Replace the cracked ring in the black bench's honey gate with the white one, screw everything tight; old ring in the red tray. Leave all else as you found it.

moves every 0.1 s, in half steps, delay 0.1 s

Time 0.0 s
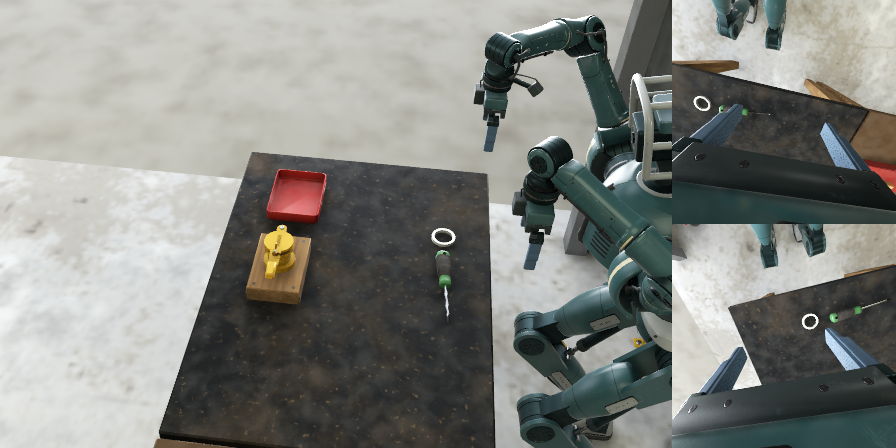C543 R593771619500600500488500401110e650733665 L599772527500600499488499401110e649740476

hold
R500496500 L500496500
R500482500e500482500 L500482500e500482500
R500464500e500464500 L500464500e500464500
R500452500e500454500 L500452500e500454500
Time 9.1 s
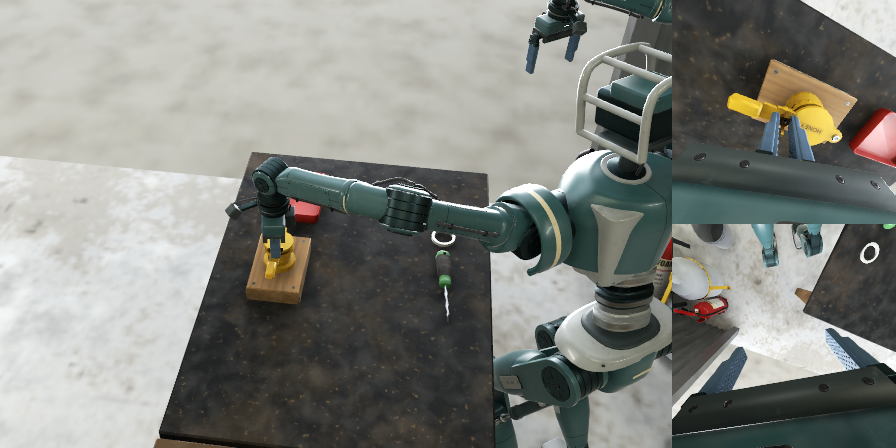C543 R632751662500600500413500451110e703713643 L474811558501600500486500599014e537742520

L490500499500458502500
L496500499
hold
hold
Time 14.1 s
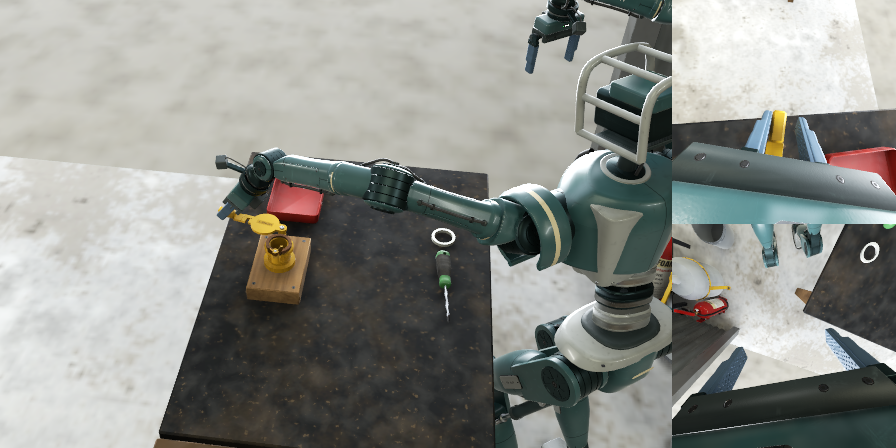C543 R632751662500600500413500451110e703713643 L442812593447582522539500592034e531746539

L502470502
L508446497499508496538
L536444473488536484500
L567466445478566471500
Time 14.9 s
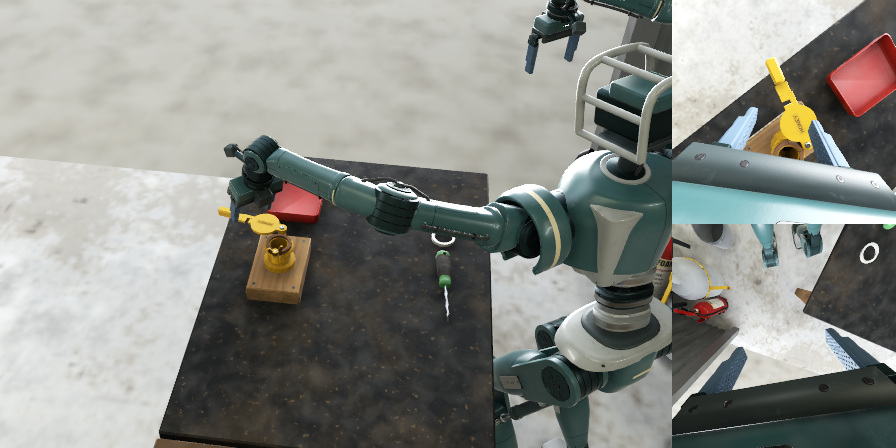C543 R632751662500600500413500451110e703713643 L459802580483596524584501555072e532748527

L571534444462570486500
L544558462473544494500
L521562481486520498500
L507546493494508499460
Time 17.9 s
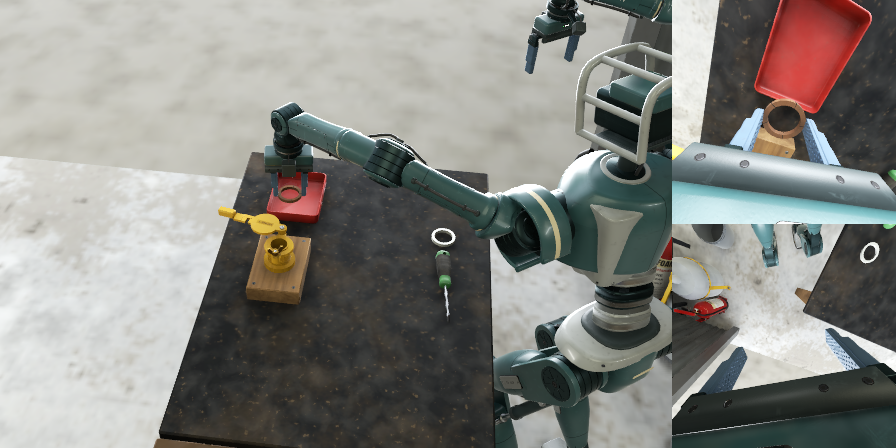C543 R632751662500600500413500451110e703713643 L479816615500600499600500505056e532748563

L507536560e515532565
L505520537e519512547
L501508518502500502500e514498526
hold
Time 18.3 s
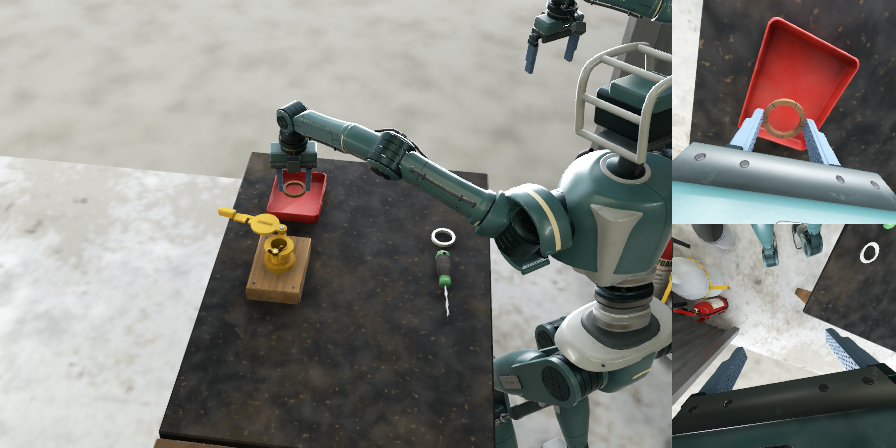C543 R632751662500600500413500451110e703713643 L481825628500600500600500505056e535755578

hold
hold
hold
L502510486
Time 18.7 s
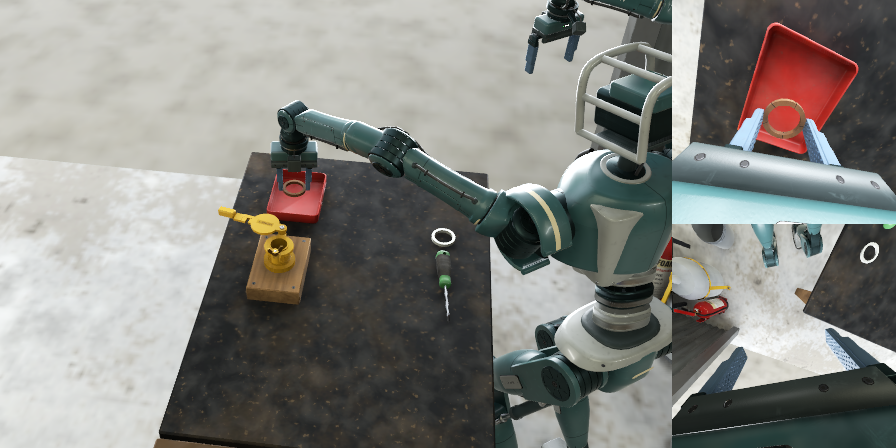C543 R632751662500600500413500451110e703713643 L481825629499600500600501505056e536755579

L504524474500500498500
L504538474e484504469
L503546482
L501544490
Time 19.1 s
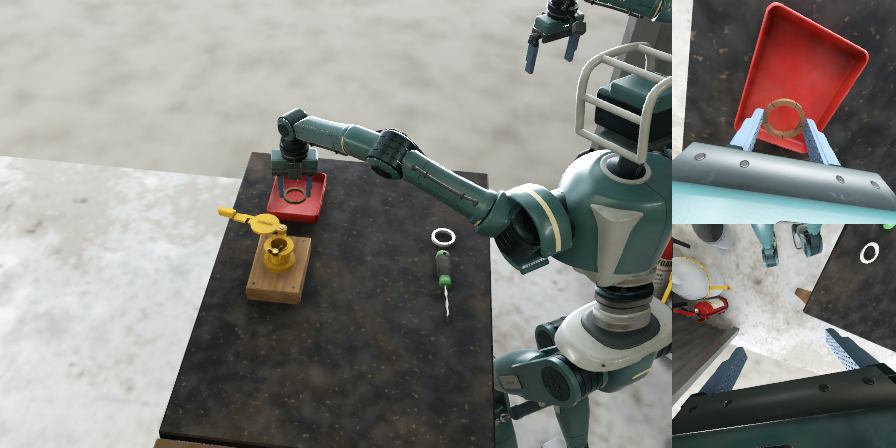C543 R632751662500600500413500451110e703713643 L482829625500600500600500505056e534754575

L500534498500500500511e504506515
L500518500e506500515
Le503498508
hold
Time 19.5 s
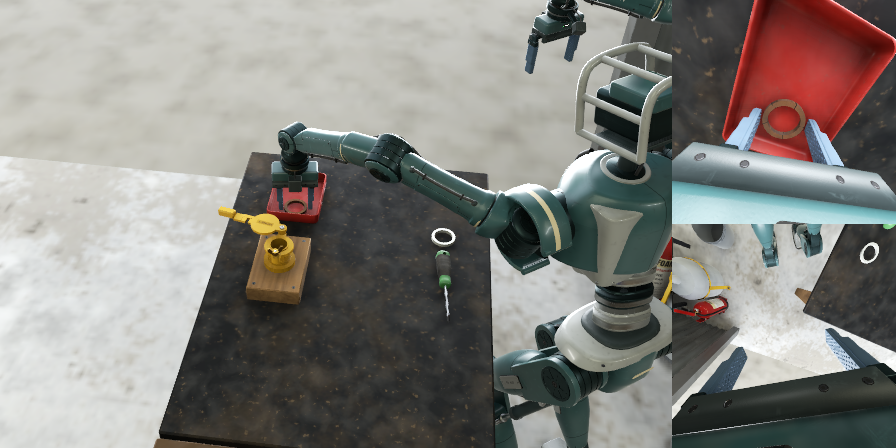C543 R632751662500600500413500451110e703713643 L482837624500600500600500505062e534756575

hold
hold
L500472500e499490492
L506446499500500500509e499476480
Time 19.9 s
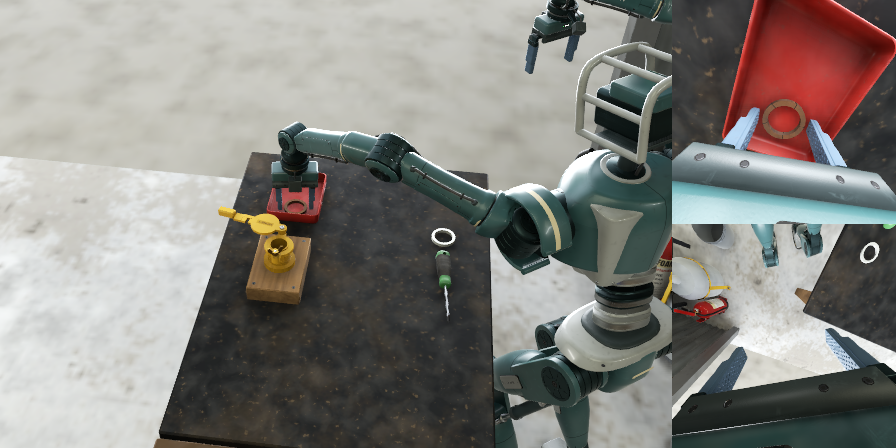C543 R632751662500600500413500451110e703713643 L482837624500600500600500505067e534756575

L534438489e499450453
L568450478498500500500e500436429
L595470471e504436418
L610492468e507448424
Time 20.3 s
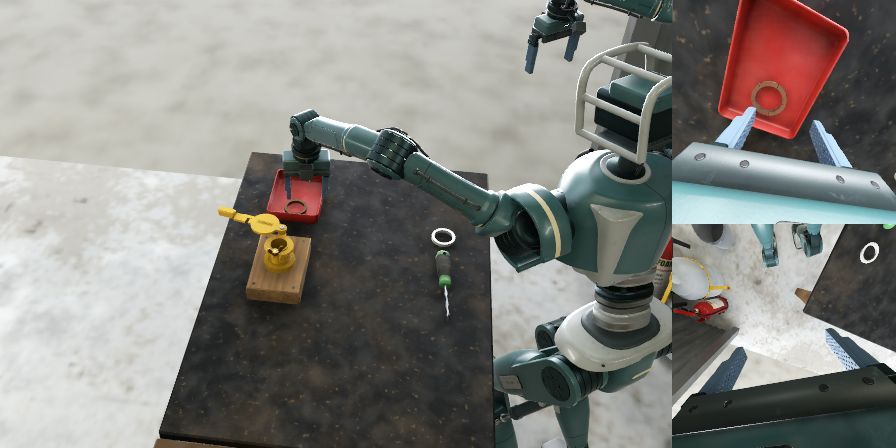C543 R632751662500600500413500451110e703713643 L491824621500600500600500505076e534746566

L618506465e505464426
L620506465498498498500e507470436
L620504465
L620504465
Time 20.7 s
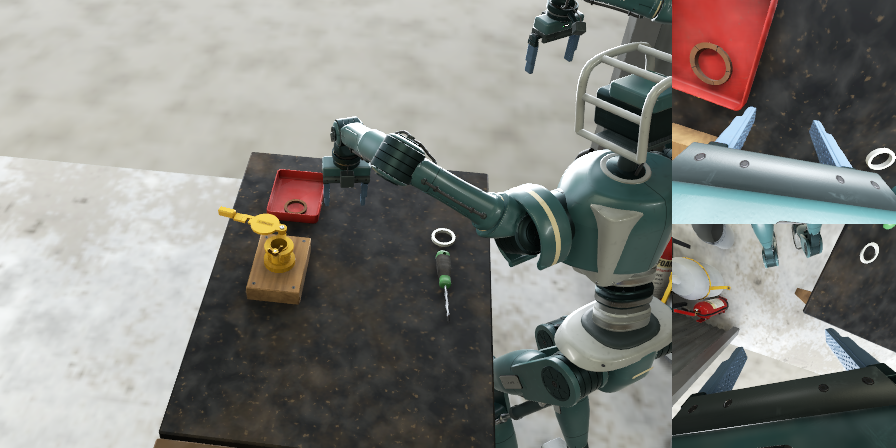C543 R632751662500600500413500451110e703713643 L516824615500600500600500505076e535737551

L620504465e509484463
L616504466e508490471
L618506467e511488481
L618504467498500500500e508490489
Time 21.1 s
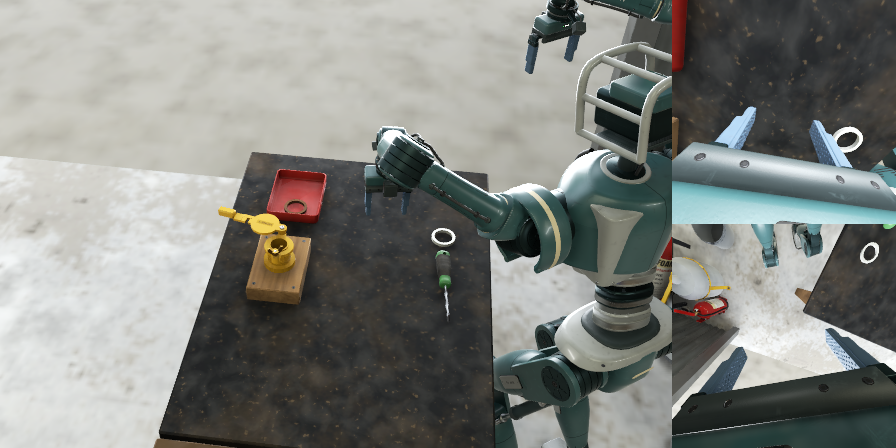C543 R632751662500600500413500451110e703713643 L540825608500600501600500505076e538732543

L618504465e503496496
L612506466e501500506
L593510473498500498500e501500518
L569512482e495508521
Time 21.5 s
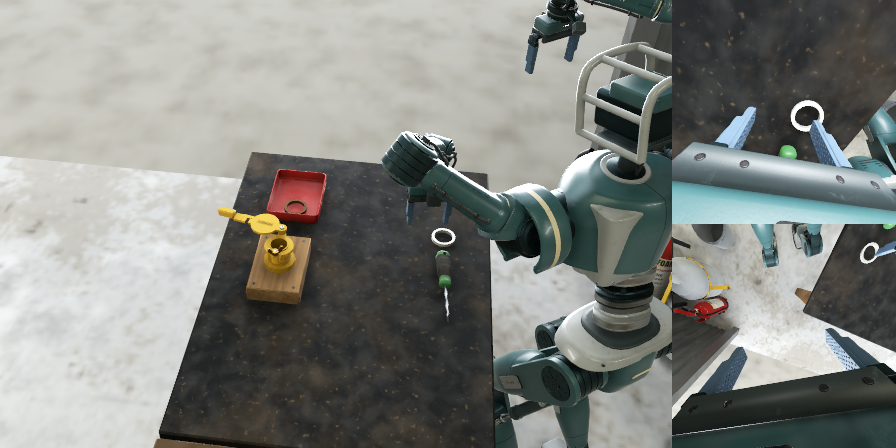C543 R632751662500600500413500451110e703713643 L562825602499600501600501505076e540730542

L540510490e492510515
Le493508505
hold
hold
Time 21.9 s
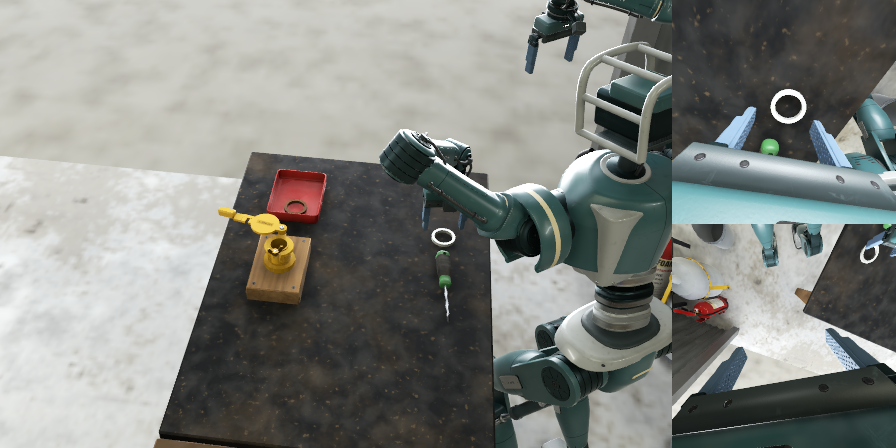C543 R632751662500600500413500451110e703713643 L572827600500600500600500505076e539731545

L503512505500500500497e492514511
L507526507500500500497e484524524
L507534507e487522531
L503536505e494514529
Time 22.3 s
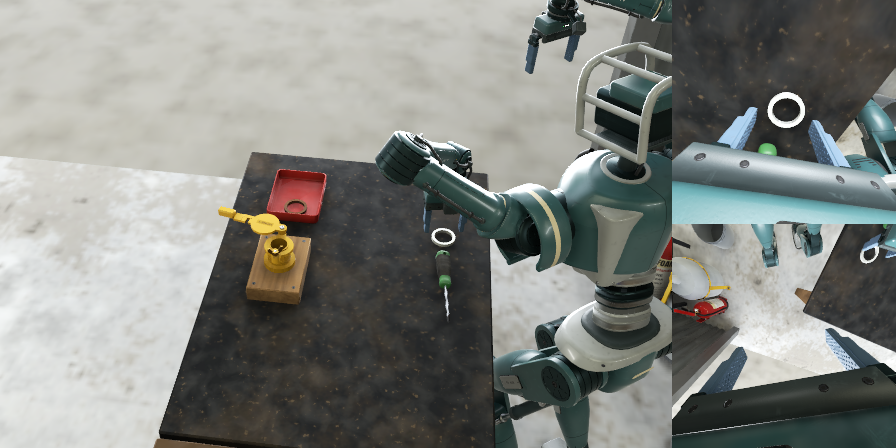C543 R632751662500600500413500451110e703713643 L573830600500600500600500505073e537734548

L500534500e493518521
L500528500500500500460e490520515
L500514500500500500460e493514507
L500504500500500500460
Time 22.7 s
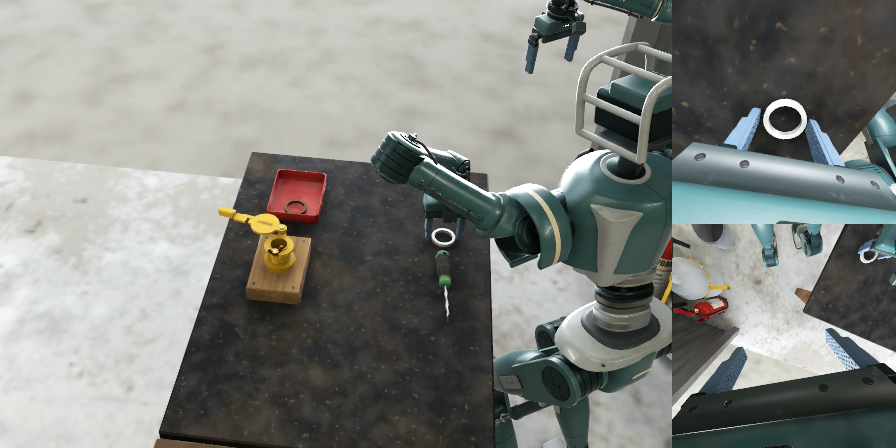C543 R632751662500600500413500451110e703713643 L573837601500600500600500505060e535738552

L500500500500500500460
L500500500500500500490
L500500500500500500490
L500500500500500500490
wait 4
L500478500
L496454499
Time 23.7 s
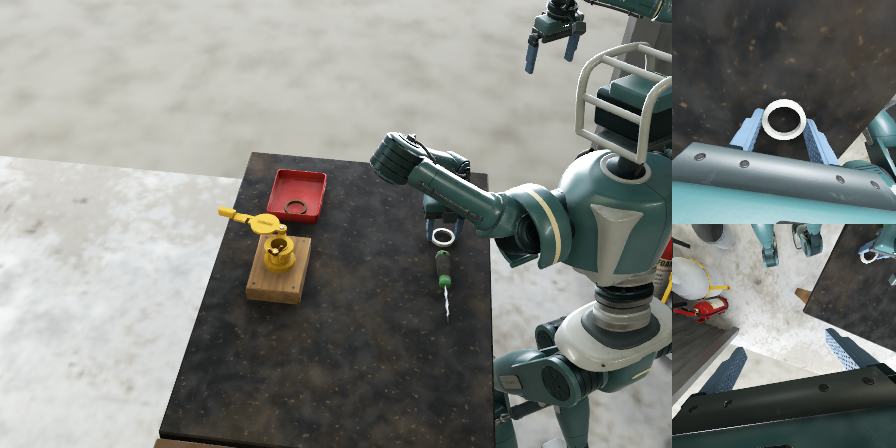C543 R632751662500600500413500451110e703713643 L573837601500600500600500505056e535738553

L479430493
L454426483
L421438474
L398458467e482568390
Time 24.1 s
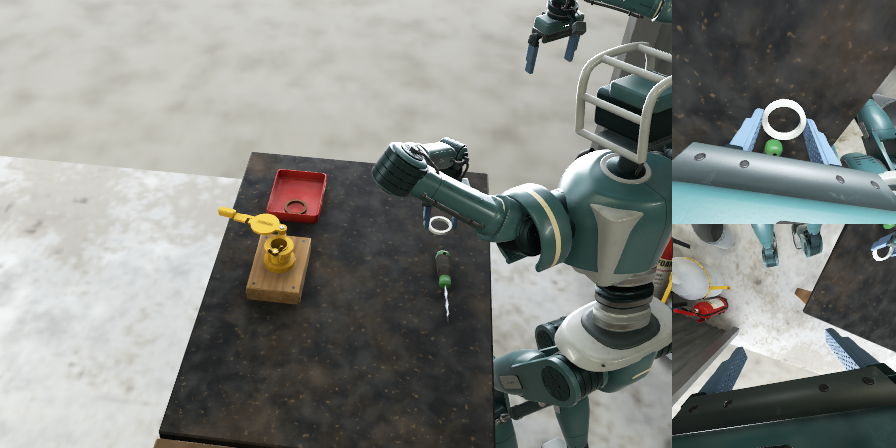C543 R632751662500600500413500451110e703713643 L568824600500600500600500505056e535737539

L386470463500502500500
L382472463
L384472463
L382470463
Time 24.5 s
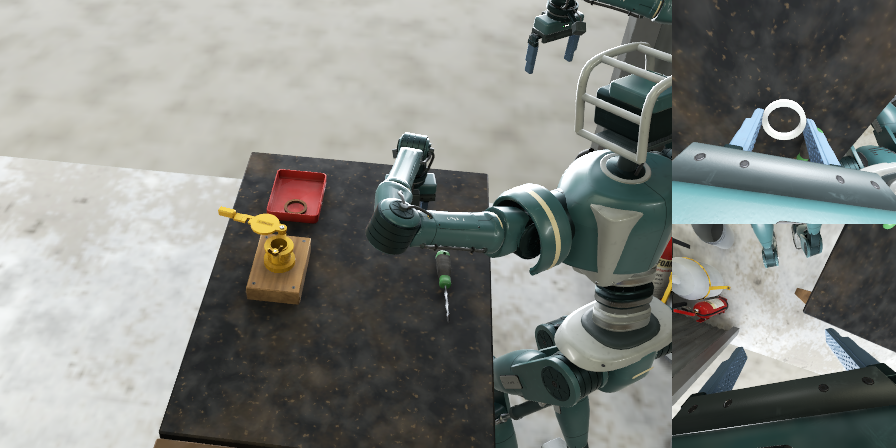C543 R632751662500600500413500451110e703713643 L545817592501600501600499505056e532754518

L380472462
L382472463
L382472461500500502500
L380472460e500508498
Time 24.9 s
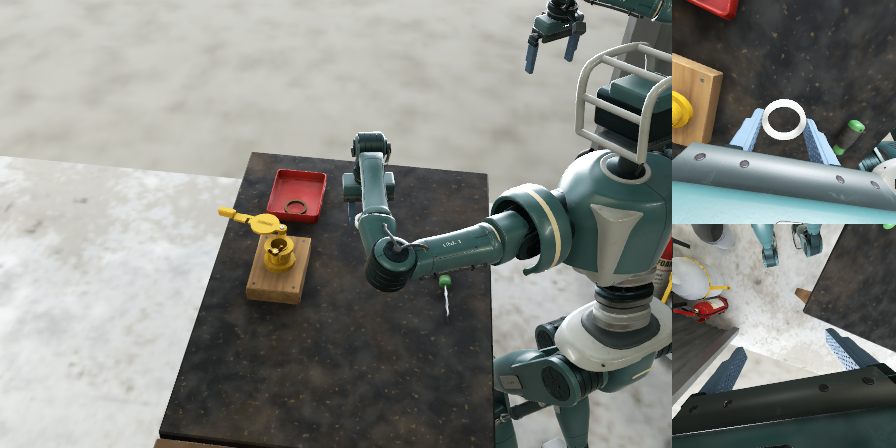C543 R632751662500600500413500451110e703713643 L524811585501600501600499505056e532770511

L380474462e501468504
L376474462
L378482462
L382490463
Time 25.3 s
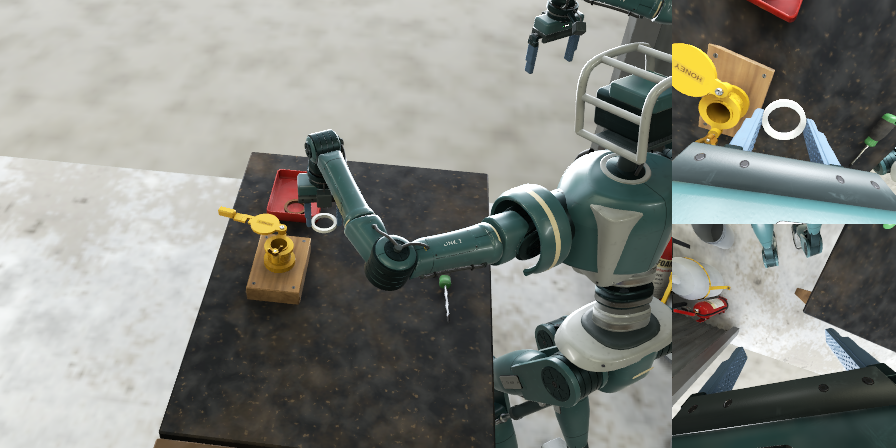C543 R632751662500600500413500451110e703713643 L496805576501600500600499505056e532766512

L397496469
L420502478
L453504487499500504500
hold
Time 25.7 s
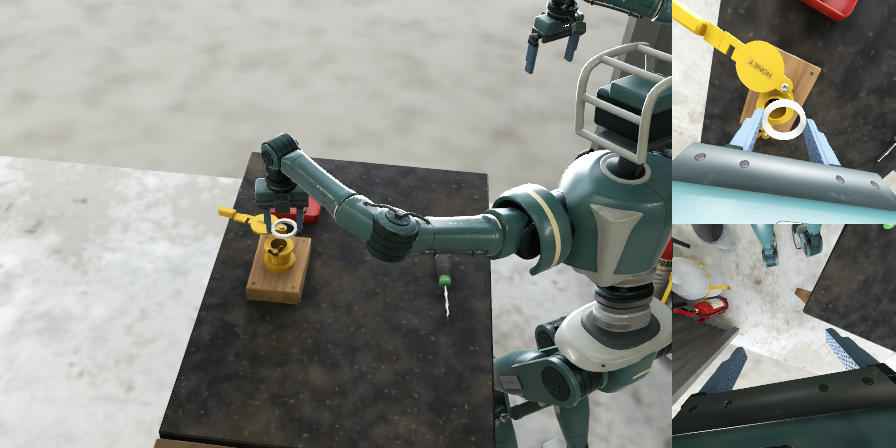C543 R632751662500600500413500451110e703713643 L478804570502600500600498505056e531756519

hold
hold
L500512498510500501500
L501526496520500501500
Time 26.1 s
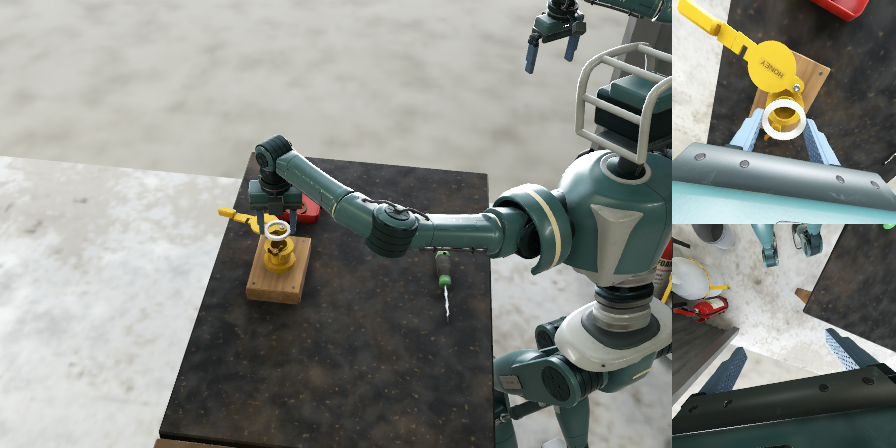C543 R632751662500600500413500451110e703713643 L474804568500600500600500505056e531755520

L501536496522500499500
L501536496516500500500
L500530498512500500500
L502522500
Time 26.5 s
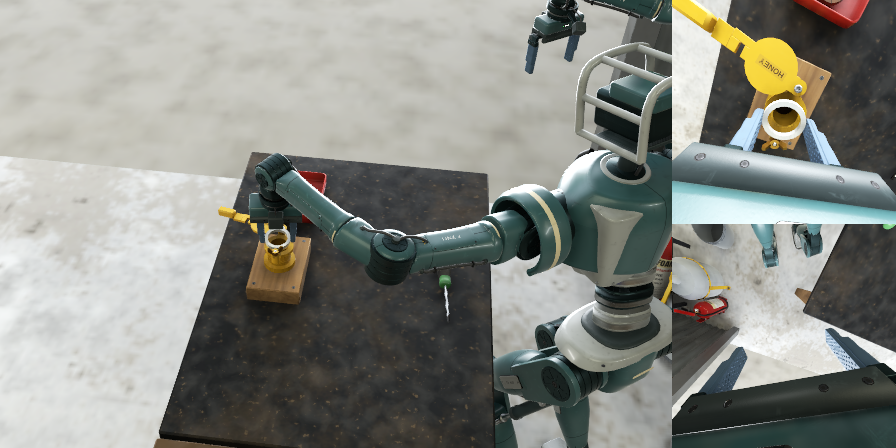C543 R632751662500600500413500451110e703713643 L474811568499599514600500505056e531768512

L499514504498500500500
L499508506490500501500
L499508504478498501500
L498510502474498500511
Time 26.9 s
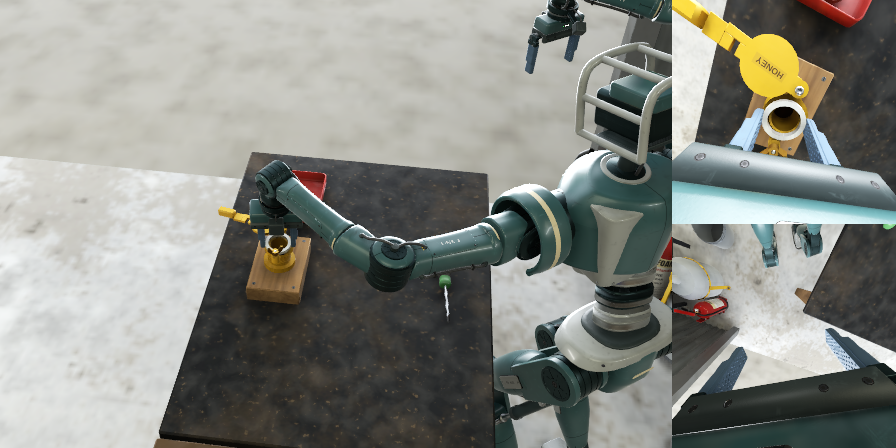C543 R632751662500600500413500451110e703713643 L474814568500599513600500505056e531768513

L498512502482500499500
hold
hold
L502500500500500500500
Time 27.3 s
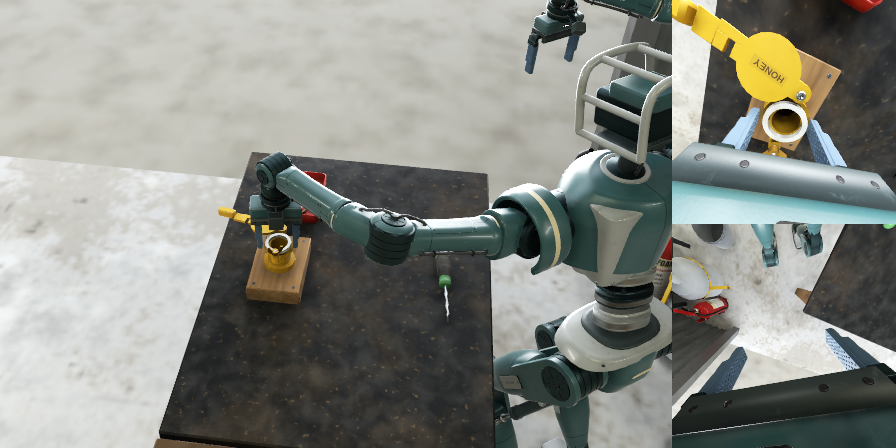C543 R632751662500600500413500451110e703713643 L474815568500600500600500505067e531759518

hold
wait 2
L500498500
L498494498500500500460
L498496498500500500460
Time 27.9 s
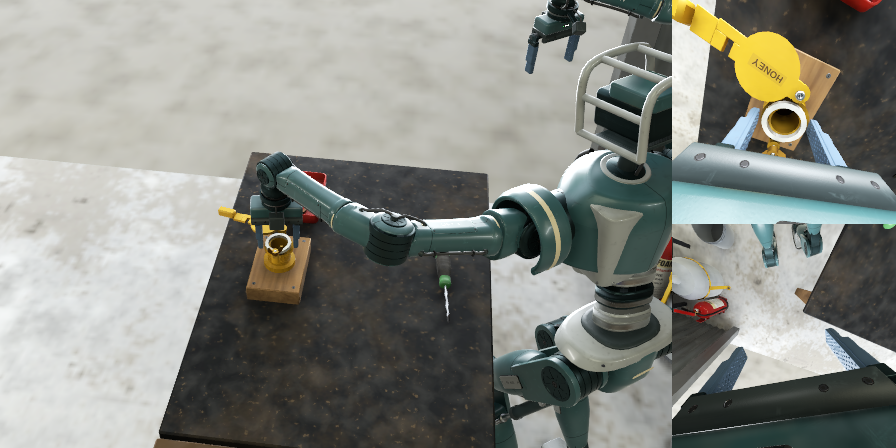C543 R632751662500600500413500451110e703713643 L474815568500600500600500505067e531759518

L500498500500500500460
L500500500500500500490
L500500500500500500490
L502500502500500500490
L504500503
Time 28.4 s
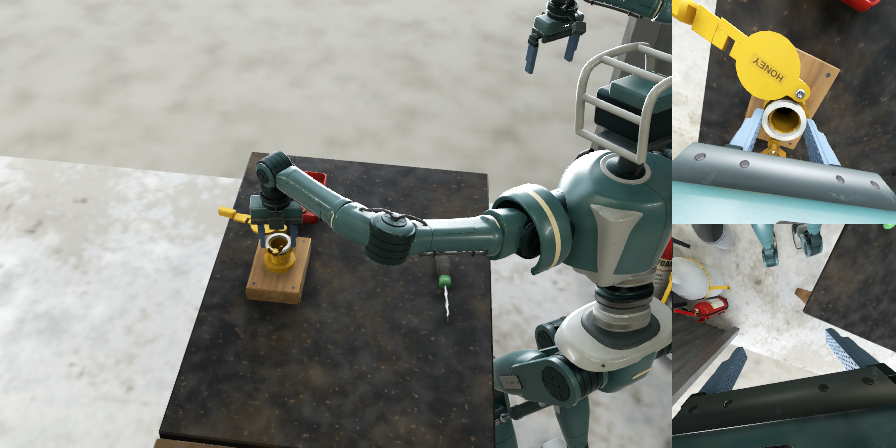C543 R632751662500600500413500451110e703713643 L474814568500600500600500505056e531759518

L506500503
L506502503
L504502503500500500500
L502504500500500500511
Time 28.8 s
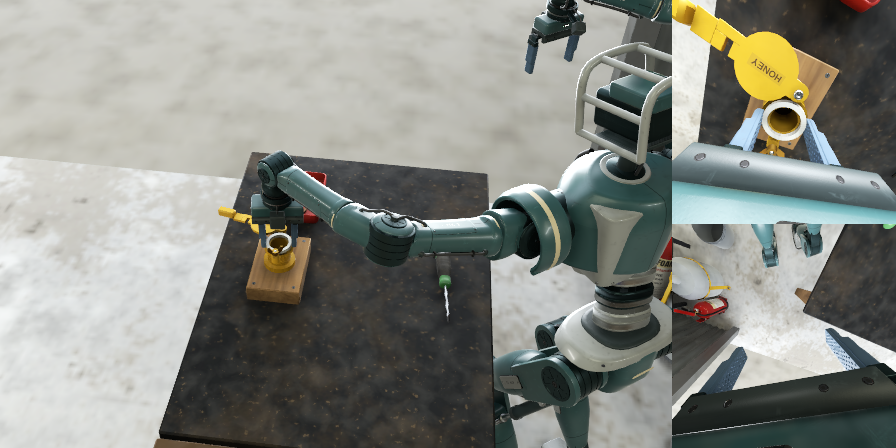C543 R632751662500600500413500451110e703713643 L475814568500600500600500505056e531759518

hold
hold
hold
hold
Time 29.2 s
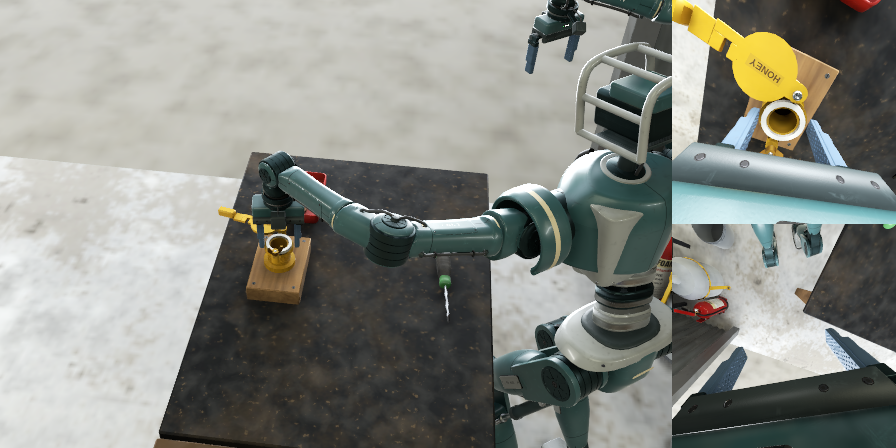C543 R632751662500600500413500451110e703713643 L475815569499600500600501505067e531759518

hold
L500470500
L495442503502496500471
L471434520516470502500
L442448540532442505500
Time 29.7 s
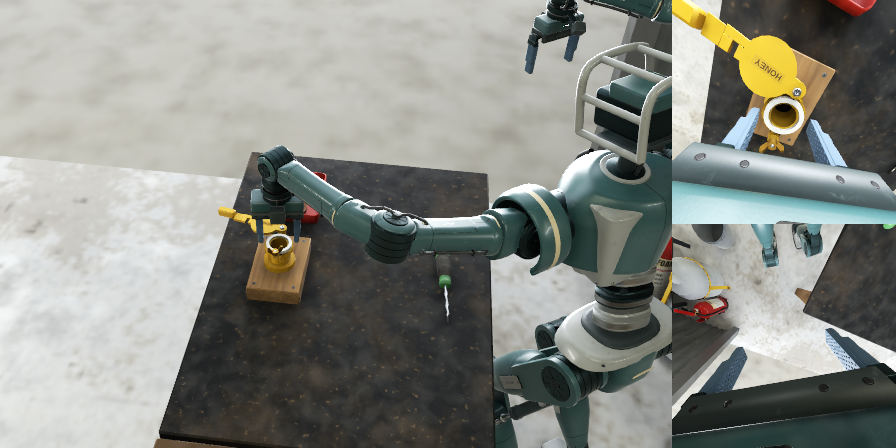C543 R632751662500600500413500451110e703713643 L475811569500600500600500505067e531757519

L419470557541420512500
L410490564542412520500
L406498565540406528500
L408502563536408533500
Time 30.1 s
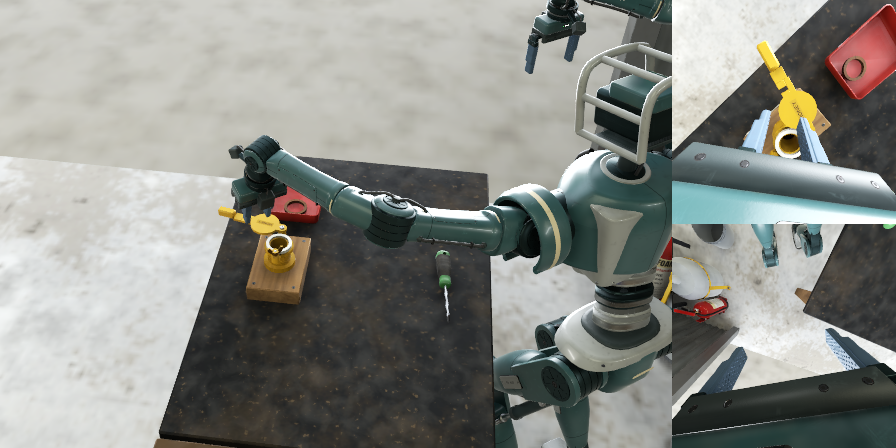C543 R632751662500600500413500451110e703713643 L460802579485596522584501555038e530753525

L421522555528420532500
L437542545520436529500
L464550525510464518500
L487546508503488508462
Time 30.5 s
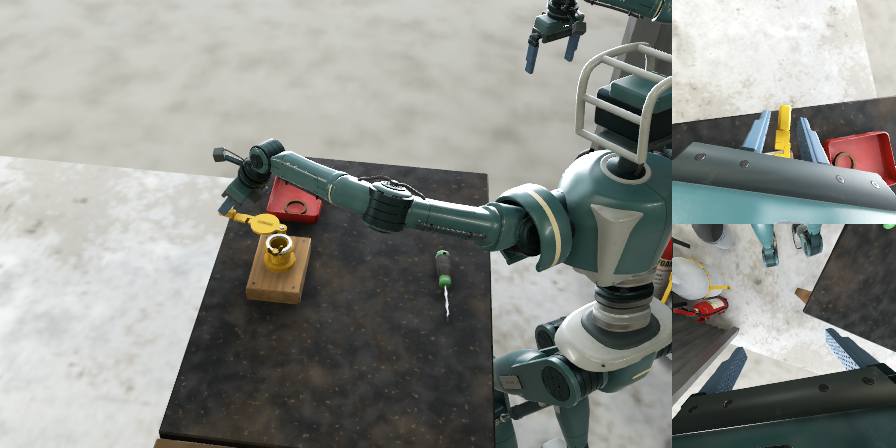C543 R632751662500600500413500451110e703713643 L445805589453585523544500590038e530750533

L498530500
hold
L502500502500500500500
hold
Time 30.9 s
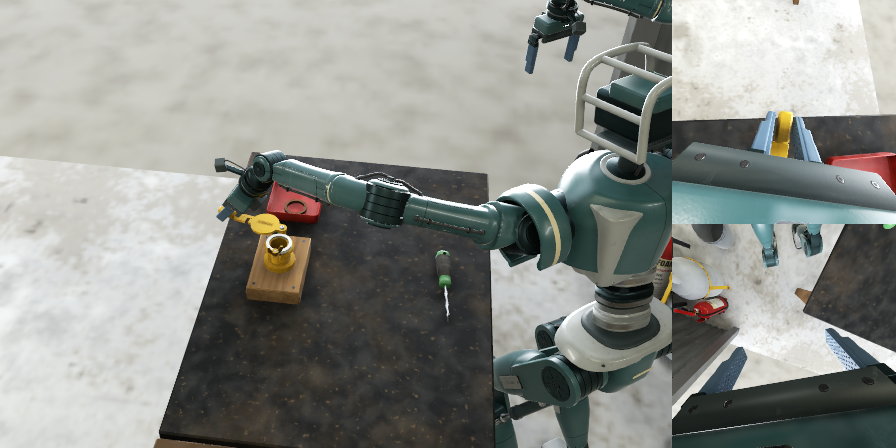C543 R632751662500600500413500451110e703713643 L442813591446582520535500594025e529751535

L500500500
hold
hold
L500492500499502508500e502498488
L500484498496498514500e504492488
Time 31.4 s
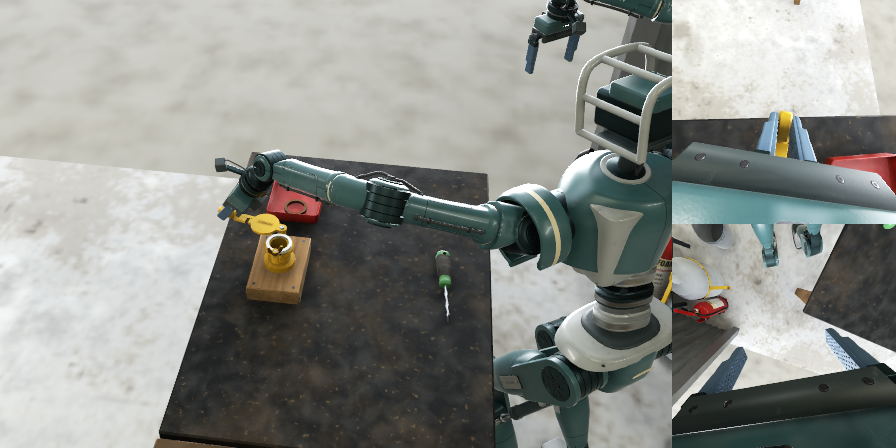C543 R632751662500600500413500451110e703713643 L442813591446582520534500594017e529751535

L496486485496490512500e507486493
L492486473497478506500e505484505
L490488460496468499500
L489488450495464495500
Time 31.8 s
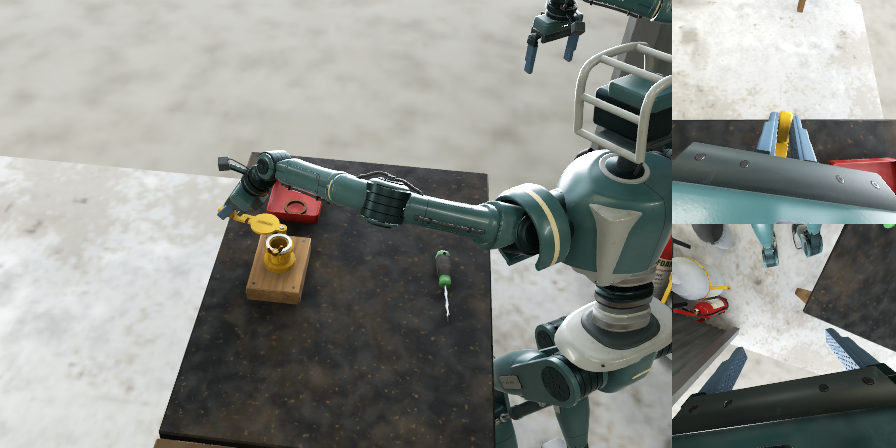C543 R632752663500600500413500451110e703713643 L441812591442580516530503595017e529750534

L491488448495462491500
L494488447496462489500
L498490445496460487500
L501492439496456485500
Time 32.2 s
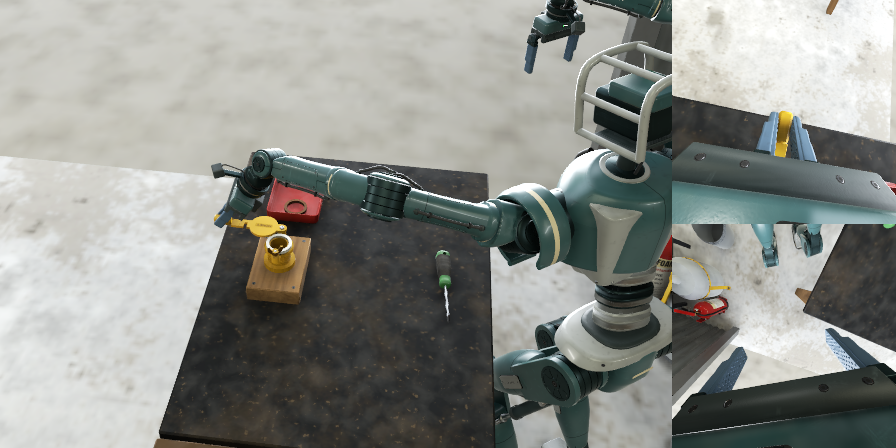C543 R632752662500600500413500451110e703713643 L440812584444583505511502599017e530749537

L508494430499448480500
L515496421502440474500
L524498421506438473500
L531500424508436475500
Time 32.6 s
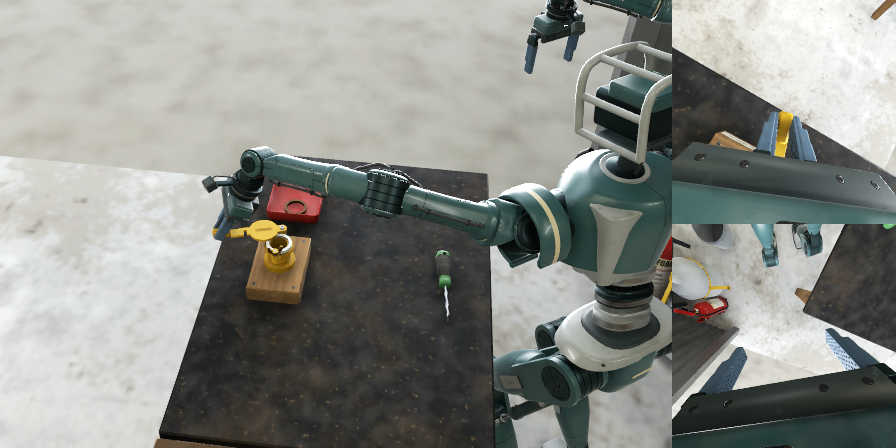C543 R632751662500600500413500451110e703713643 L441812571458590488476501597017e529750540

L541502429512436475500
L548504434516436476500
L553508441520436477500
L558512448523438479500
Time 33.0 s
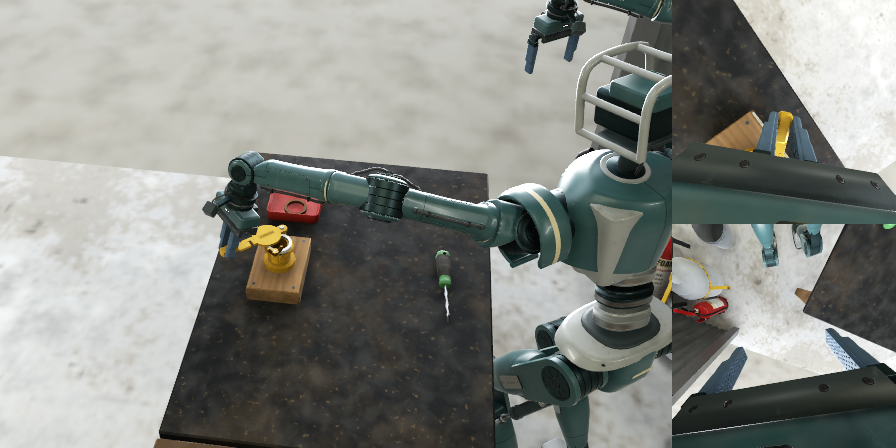C543 R632751662500600500413500451110e703713643 L448812557478596482437500578017e529751537

L561514454525438481500e510514421
L562516463525442483500
L554516474520450487500
L545514482516458490500
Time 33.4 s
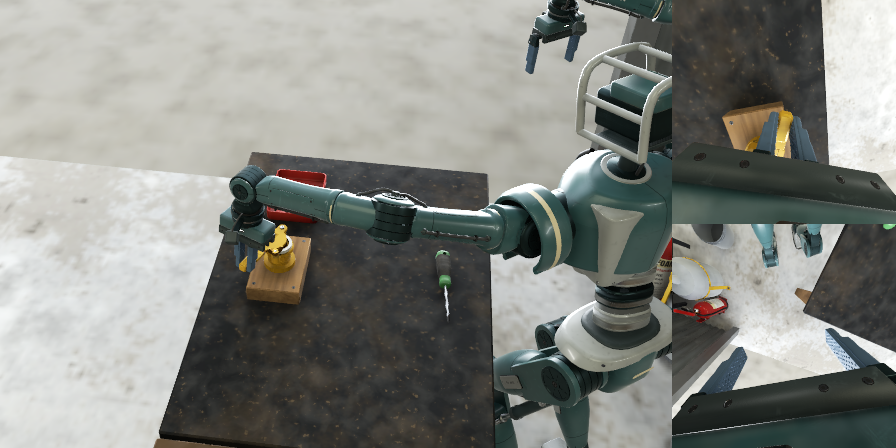C543 R632751662500600500413499451110e703713643 L459812547494599492411498546017e532752522

L540514488513464492500
L540514492513466492500
L539514494513466494500
L535514497511470496500
